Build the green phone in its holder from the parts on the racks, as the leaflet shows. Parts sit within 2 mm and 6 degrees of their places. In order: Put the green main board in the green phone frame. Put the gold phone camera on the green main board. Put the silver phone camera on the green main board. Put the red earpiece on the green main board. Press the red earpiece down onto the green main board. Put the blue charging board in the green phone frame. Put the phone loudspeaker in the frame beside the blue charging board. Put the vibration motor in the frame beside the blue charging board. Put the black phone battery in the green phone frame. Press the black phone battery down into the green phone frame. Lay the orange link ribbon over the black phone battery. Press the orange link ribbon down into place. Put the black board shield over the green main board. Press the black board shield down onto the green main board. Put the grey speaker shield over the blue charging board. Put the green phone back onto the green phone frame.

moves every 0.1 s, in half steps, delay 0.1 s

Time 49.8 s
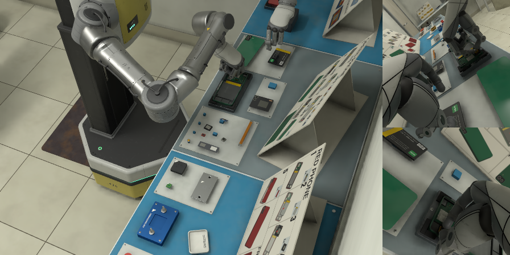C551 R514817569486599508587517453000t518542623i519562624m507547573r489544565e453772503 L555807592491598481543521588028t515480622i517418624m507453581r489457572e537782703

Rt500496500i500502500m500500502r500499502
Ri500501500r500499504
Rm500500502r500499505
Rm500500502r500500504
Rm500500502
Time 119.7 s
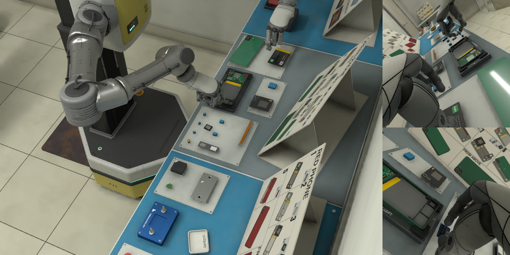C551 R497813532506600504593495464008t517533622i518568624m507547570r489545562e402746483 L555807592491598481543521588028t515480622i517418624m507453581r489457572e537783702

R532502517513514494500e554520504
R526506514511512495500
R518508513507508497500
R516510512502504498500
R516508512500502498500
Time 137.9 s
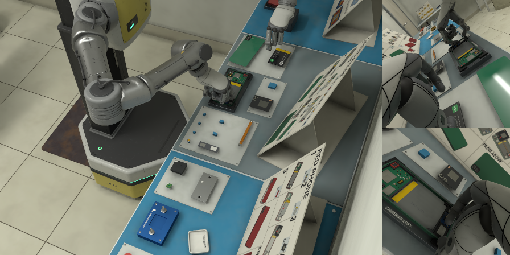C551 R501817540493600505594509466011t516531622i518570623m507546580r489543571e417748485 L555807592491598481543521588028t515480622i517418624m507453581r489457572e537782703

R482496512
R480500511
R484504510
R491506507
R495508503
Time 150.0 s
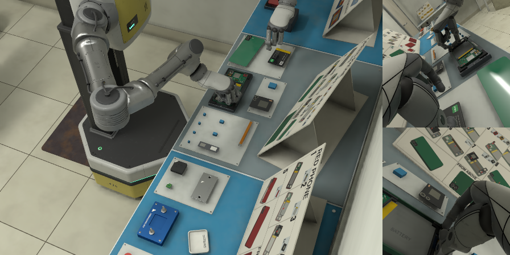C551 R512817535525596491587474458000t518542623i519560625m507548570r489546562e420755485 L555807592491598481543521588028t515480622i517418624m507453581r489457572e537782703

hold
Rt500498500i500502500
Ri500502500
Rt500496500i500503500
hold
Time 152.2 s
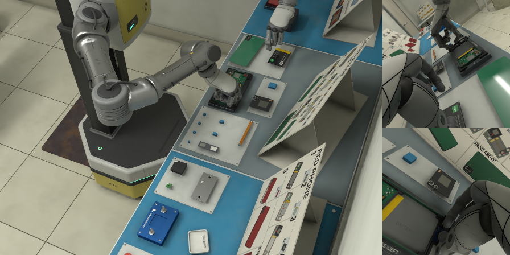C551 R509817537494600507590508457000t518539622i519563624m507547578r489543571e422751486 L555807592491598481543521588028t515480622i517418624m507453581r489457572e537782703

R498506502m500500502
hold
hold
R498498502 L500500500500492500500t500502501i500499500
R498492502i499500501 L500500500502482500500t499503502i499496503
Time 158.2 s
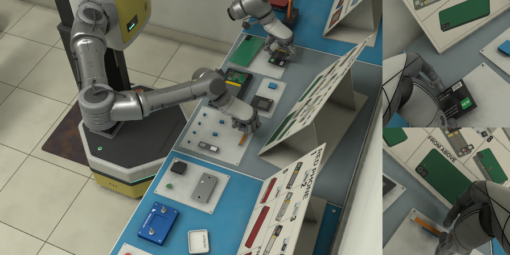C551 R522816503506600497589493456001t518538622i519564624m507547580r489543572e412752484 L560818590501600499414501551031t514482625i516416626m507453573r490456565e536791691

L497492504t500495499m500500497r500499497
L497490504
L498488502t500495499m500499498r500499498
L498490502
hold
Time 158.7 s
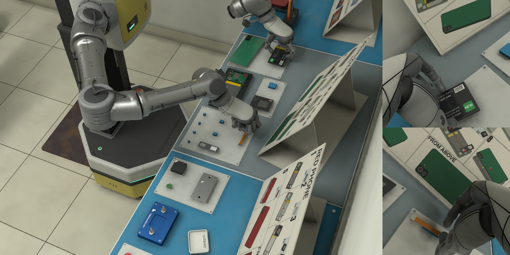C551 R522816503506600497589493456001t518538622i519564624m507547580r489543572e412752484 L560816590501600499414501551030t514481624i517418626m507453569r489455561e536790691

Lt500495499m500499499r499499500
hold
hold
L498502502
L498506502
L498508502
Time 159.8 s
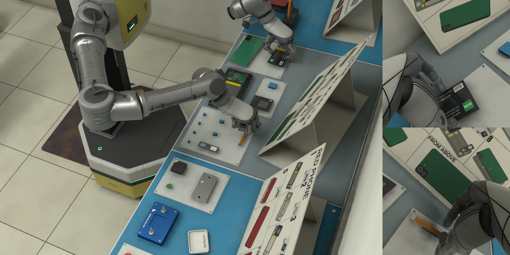C551 R522816503506600497589493456001t518538622i519564624m507547580r489543572e412752484 L560818590501600499414501551030t514481624i517417626m507451568r488454560e536791691

L498502502
hold
hold
hold
Lt500498500i500502500
Lt500501500i500499500
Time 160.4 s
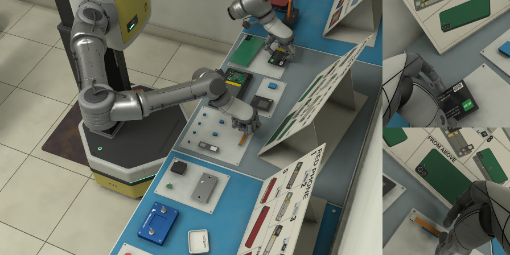C551 R522816503506600497589493456001t518538622i519564624m507547580r489543572e412752484 L561818590501600499414501551030t514481624i517418626m507451568r488454560e536791691

Lt500501501i500499501
hold
Lt499506504i500496504m500501504r500501503
Lt499507505i500495505m500501505r500502504
Lt499504503i500495504
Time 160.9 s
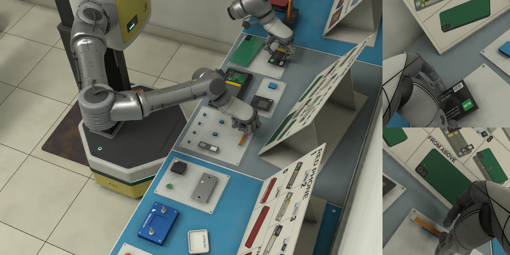C551 R522816503506600497589493456001t518538622i519564624m507547580r489543572e412752484 L561818590501600499414501551036t513485627i517414629m507452570r489454562e536791691

Lt500503501
Li500499500m500501503r501500503
Lt500501500m500501505r501501505
Lt500500501m500500506r500501505
Li500499500r500500504
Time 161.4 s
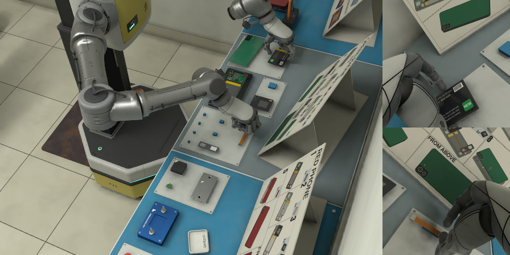C551 R522816503506600497589493456001t518538622i519564624m507547580r489543572e412752484 L561818590501600499414501551041t513489630i517410632m507453576r489456568e536791691

Lr500500502
Lm500500501
hold
L497498504
L497492504
L498484502t499504503i500496503
L498480502t499507503i500492503
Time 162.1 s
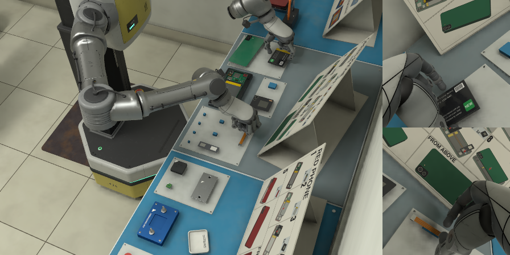C551 R522816503506600497589493456001t518538622i519564624m507547580r489543572e412752484 L561817590501600499414501551041t512489631i517409632m507453580r489457571e536791691

L498484502500504500500t499508502i500490502
L498492500500514500500t499510501i500491501
L498498502500522500500
L497498504500528500500
L497498504500532500500
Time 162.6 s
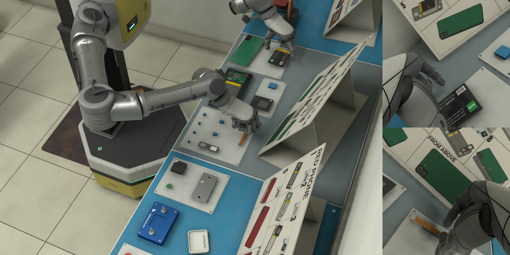C551 R522816503506600497589493456001t518538622i519564624m507547580r489543572e412752484 L561814590501600500421501561062t510502634i516396635m507453580r489457571e537788692

L500498502498534500500e501488510
L498500502498534500500
L497498504500534500500
L498500502500534502500
L500498502500532500500
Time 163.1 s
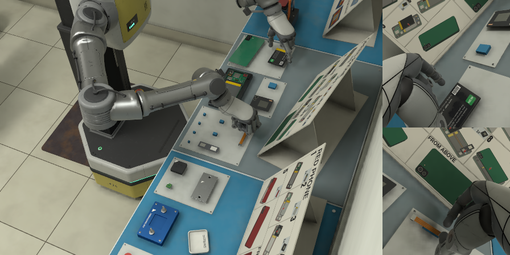C551 R522816503506600497589493456001t518538622i519564624m507547580r489543572e413751484 L561813590501600500444501583062t510503634i516396635m507453580r489457571e537784698

L497498504500532500500
L497498504498534502500
L498500502498534502500
L500500502500532500500
L498500502500532500500
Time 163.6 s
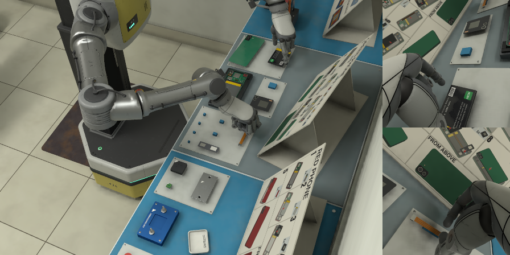C551 R522816503506600497589493456001t518538622i519564624m507547580r489543572e413751484 L561813590501600499473501596062t510503634i516396635m507453580r489457571e537781701

L498500502500534500500
L498500502500534500500
L498502502500534500500
L498502502500532502500
L498500502500532502500
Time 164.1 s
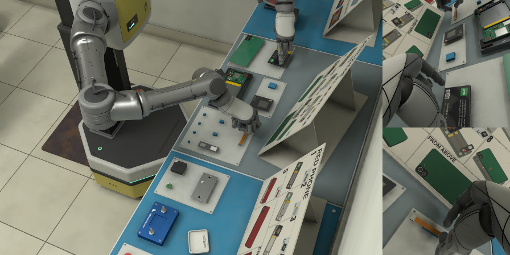C551 R522816503506600497589493456001t518538622i519564624m507547580r489543572e413751484 L561813590501600499505501600062t510503634i516396635m507453580r489457571e538778700

L497502504500534500500
L497502504500534500500
L498502502502532500500
L498502502502532500500
L500502502500530500500
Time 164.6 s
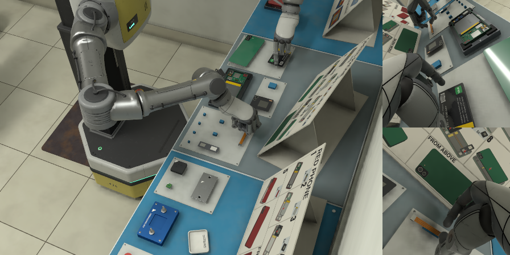C551 R522816503506600497589493456001t518538622i519564624m507547580r489543572e413751484 L561814590500600500536500593062t510502634i516396635m507453580r489457571e539777695

L500502502500526500500
L498502502500518500500
hold
hold
L498504502502496500500
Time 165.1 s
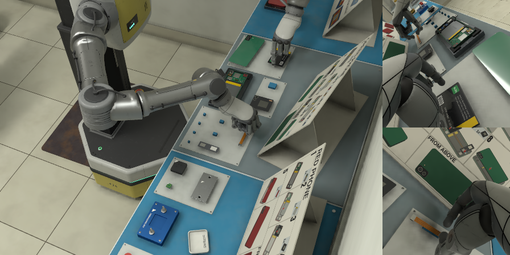C551 R522816503506600497589493456001t518538622i519564624m507547580r489543572e413751484 L562814590500600499551500586062t510502634i516396635m507453580r489457571e539777691

L498510502502492500500
L498512502500492500500
L498512502500494498500
L497510504500496500500
L497508504500498500500
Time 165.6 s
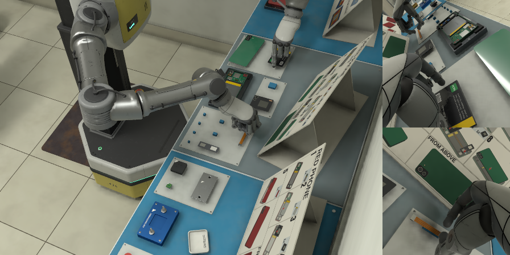C551 R522816503506600497589493456001t518538622i519564624m507547580r489543572e412751484 L561816590500600501547499588062t510502634i516396635m507453580r489457571e539778691

L498504502
hold
L498500502
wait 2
Lt501497500i500504500
Lt501496500i500506500
Lt501496500i500505500
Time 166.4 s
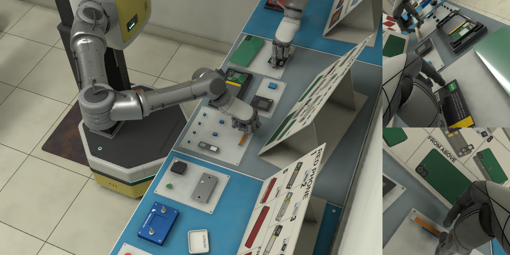C551 R522816503506600497589493456001t518538622i519564624m507547580r489543572e413751484 L561817590500600501546499589059t510501634i517398635m507453580r489457571e539778692

Lt501496500i500505500
Lt500499500i500502500
Lt500494501i500507501
Lt500488501i500512501m500500497r500500497
Lt500484501i500515501
Lt500485500m500500496r500500497
L498502502t500485500i501514500m500500497r500500497
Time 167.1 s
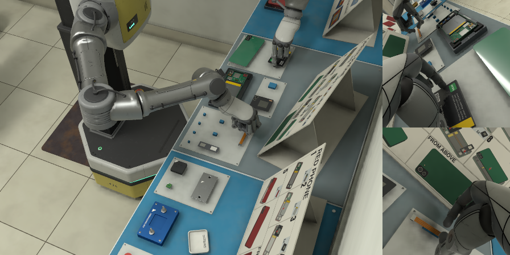C551 R522816503506600497589493456001t518538622i519564624m507547580r489543572e412751484 L561817590500600501546499589054t511498634i516403636m507453577r489456568e539778692

Lt500485500m500500497r500500497
Lt500485500m500500497r500500497
Lt500485500m500500497r500499497
L498500502t500485500m500500497r500499497
L498498502t500485500m500500497r500499497
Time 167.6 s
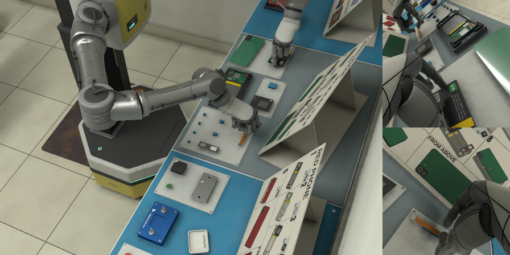C551 R522816503506600497589493456001t518538622i519564624m507547580r489543572e413751484 L561817590500600501546499589054t511498634i517403636m507453572r489456563e539778692

L497496504t500485500m500500497r500499498
L497492504t500485500m500499498
L497490504t500485500i500516500m500499498r500498499
L498488502t500486499i500514498m500499499
L498490502t500485499
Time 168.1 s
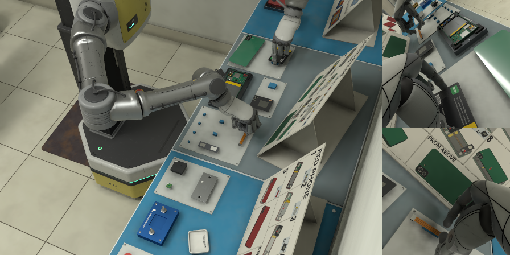C551 R522816503506600497589493456001t518538622i519564624m507547580r489543572e413751484 L561815590500600501546499589047t511493634i517408636m507452568r489454560e539777692

Lt501485499
Lt501484499i501512499
Lt501484499
Lt501484500
L498498502t500485500
L498494502t500485499
L498490502t500485499
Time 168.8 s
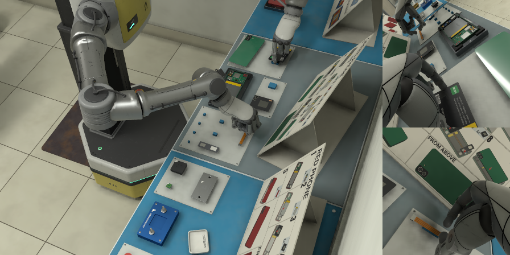C551 R522816503506600497589493456001t518538622i519564624m507547580r489543572e412751484 L561814590500600501546499589047t511493634i517409635m507452568r489453560e539777692

L496488501t500485499
L494486499t500485499
L491486495t500485499
L487486492t500485499
L482488487t500485499
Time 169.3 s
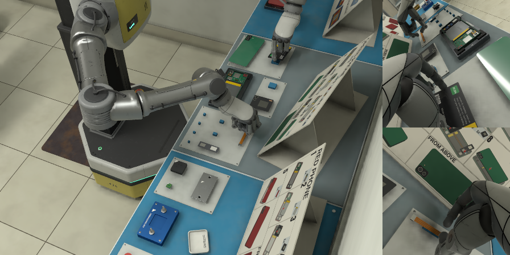C551 R522816503506600497589493456001t518538622i519564624m507547580r489543572e412751484 L560811589500600501546499589047t511493634i517409635m507452568r489453560e540775691

L474488482500498502500t500485500e504496460
L465490475502498502500t500485500
L460494470502498502500t500485500
L456496468502498502500t500485499
L456498470502498502500t500485499
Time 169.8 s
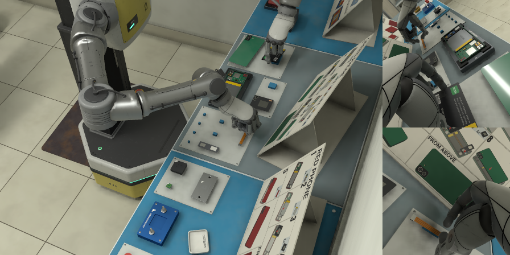C551 R522816503506600497589493456001t518538622i519564624m507547580r489543572e412752484 L553808583499600502545499589047t511493634i517409635m507452568r489453560e540773687

L458498468502498502500t500485499
L458498468501498504500t500485499
L458498468t500485499
L458500470500498502500t500485499
L458500470502496502500t500485499
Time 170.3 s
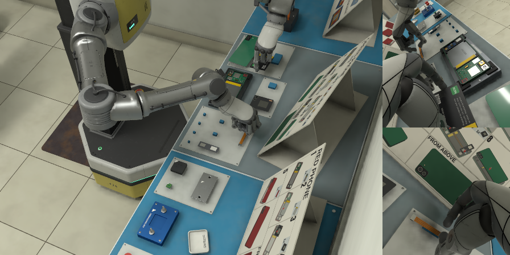C551 R522816503506600497589493456001t518538622i519564624m507547580r489543572e412752484 L542808574496600504544498590047t511493634i517409635m507452568r489453560e540774679

L458500470502496502500t500485500
L458500468502498502500t500485500
L458502470501498504500t500485500
L458502470t500485499
L458502470500498502500t500485499
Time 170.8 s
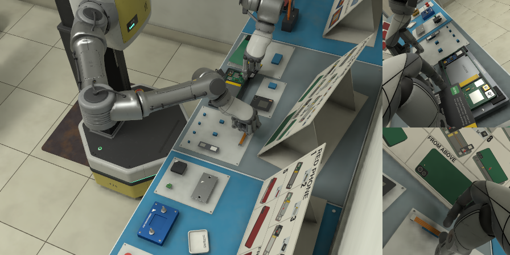C551 R522816503506600497589493456001t518538622i519564624m507547580r489543572e412752484 L531808564493600506542498591047t511493634i517409635m507452568r489453560e539775670

L456502470500498502500t500485499e491502452
L458502472502498502500t500485499
L458504472502498502500t500485499
L463506473502498502500t500485499
L471506478500498502500t500485499
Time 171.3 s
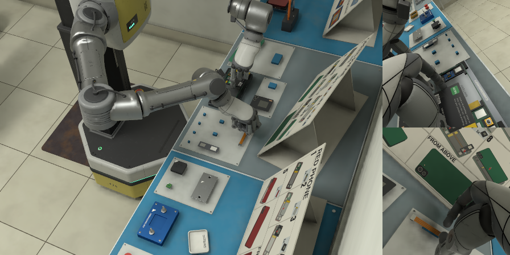C551 R522816503506600497589493456001t518538622i519564624m507547580r489543572e413751484 L519809556490599507540497592047t511493634i517409635m507452568r489453560e538774662

L476504484t500485499
L479506489t500485500
L485506492500500500500t500485500
L487508494t500485500
L490508497t500485499
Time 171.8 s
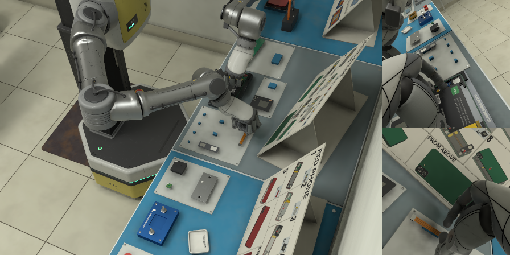C551 R522816503506600497589493456001t518538622i519564624m507547580r489543572e413751484 L513811551489599508539497592047t511493634i517409635m507452568r489453560e536776656

L494506501t500485499
L497504504t500485499
Lt500485499
Lt500485499
Lt500485499
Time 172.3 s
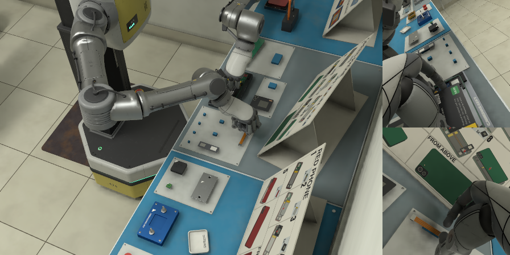C551 R522816503506600497589493456001t518538622i519564624m507547580r489543572e413751484 L512812550489599508539497592047t511493634i517409635m507452568r489453560e536777656

Lt500485499
L498500502502500502500t500485500
L498502502503500505500t500485500
L498504500505500507500t500485500
L500506500505500507500t500485499
L498506502503500505500t500485499
L498504502t500485499
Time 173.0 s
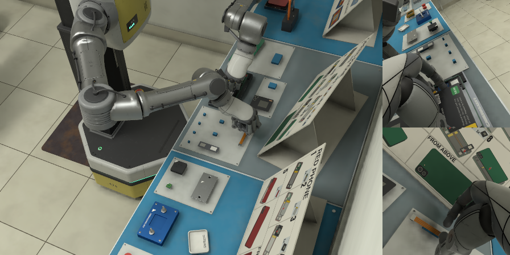C551 R522816503506600497589493456001t518538622i519564624m507547580r489543572e413751484 L512813549485598511540496592047t511493634i517409635m507452568r489453560e535777654

Lt500485499
Lt500485499
L497500504t500485499
Lt500485499
Lt500485500
Lt500485500
L497502504500500502500t500485500
Lt500485499
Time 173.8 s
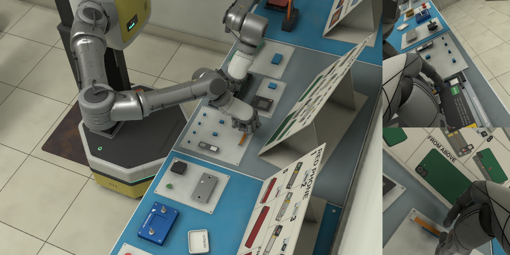C551 R522816503506600497589493456001t518538622i519564624m507547580r489543572e413751484 L512813549484598512540496592047t511493634i517409635m507452568r489453560e535777654

L497502504t500485499
Lt500485499
Lt500485499
Lt500485499
Lt500485499
Lt500485499
Lt500485500
L499500504t500485500
Lt500485500
Lt500485499
Lt500485499
